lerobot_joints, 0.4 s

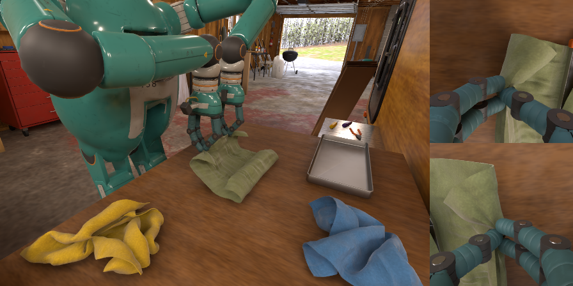R joints 75 38 -69 117 76 -93 -89, 340 -46 878, -1 0 -100, -100 -1 1, 0, tips 0 -7 145, 12 3 147, -12 4 147. L joints 111 45 -112 122 -90 53 95, 339 87 878, 0 0 -100, 100 1 0, 0, tips 0 7 145, 12 -4 146, -12 -3 146. Torso joints 482. Base. Camera 655 -511 1138, -47 78 -41, 85 53 3
{"right_j1.pos": 75.0, "right_j2.pos": 38.0, "right_j3.pos": -69.3, "right_j4.pos": 116.5, "right_j5.pos": 75.6, "right_j6.pos": -92.9, "right_j7.pos": -89.0, "right_grip.pos": 0, "right_thumb_x.pos": 0.0, "right_thumb_y.pos": -7.3, "right_thumb_z.pos": 145.4, "right_index_x.pos": 11.5, "right_index_y.pos": 2.6, "right_index_z.pos": 147.0, "right_middle_x.pos": -11.5, "right_middle_y.pos": 3.5, "right_middle_z.pos": 147.1, "left_j1.pos": 110.8, "left_j2.pos": 45.4, "left_j3.pos": -112.2, "left_j4.pos": 121.6, "left_j5.pos": -89.6, "left_j6.pos": 53.3, "left_j7.pos": 94.7, "left_grip.pos": 0, "left_thumb_x.pos": 0.0, "left_thumb_y.pos": 6.9, "left_thumb_z.pos": 145.4, "left_index_x.pos": 11.5, "left_index_y.pos": -3.7, "left_index_z.pos": 146.1, "left_middle_x.pos": -11.5, "left_middle_y.pos": -3.0, "left_middle_z.pos": 146.0, "t1.pos": 482.4, "forward.pos": 0.0, "left.pos": 0.0, "turn_left.pos": 0.0}

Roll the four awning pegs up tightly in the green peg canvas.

{"right_j1.pos": 70.3, "right_j2.pos": 36.5, "right_j3.pos": -73.9, "right_j4.pos": 117.7, "right_j5.pos": 68.9, "right_j6.pos": -90.1, "right_j7.pos": -86.8, "right_grip.pos": 0, "right_thumb_x.pos": 0.0, "right_thumb_y.pos": 21.0, "right_thumb_z.pos": 126.7, "right_index_x.pos": 11.5, "right_index_y.pos": -20.5, "right_index_z.pos": 133.2, "right_middle_x.pos": -11.5, "right_middle_y.pos": -20.7, "right_middle_z.pos": 133.3, "left_j1.pos": 106.1, "left_j2.pos": 41.3, "left_j3.pos": -115.7, "left_j4.pos": 122.7, "left_j5.pos": -99.6, "left_j6.pos": 50.2, "left_j7.pos": 103.2, "left_grip.pos": 0, "left_thumb_x.pos": 0.0, "left_thumb_y.pos": -21.6, "left_thumb_z.pos": 127.0, "left_index_x.pos": 11.5, "left_index_y.pos": 17.3, "left_index_z.pos": 134.1, "left_middle_x.pos": -11.5, "left_middle_y.pos": 17.0, "left_middle_z.pos": 134.0, "t1.pos": 482.8, "forward.pos": 0.0, "left.pos": 0.0, "turn_left.pos": 0.0}
